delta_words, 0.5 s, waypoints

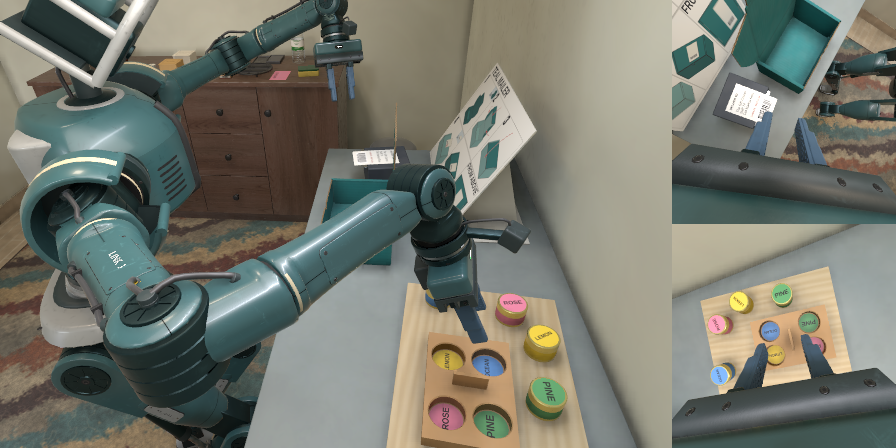R 171 465 424, 41 91 -9, -22 1 -98, 46. L 2 394 1080, 9 89 -44, -98 1 -18, 32. Base. Camera 632, -2 58 81, 100 4 0

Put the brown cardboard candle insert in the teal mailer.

R right 7 down 57 near 9 tipaway 0 close 12 L right 0 tipaway 0
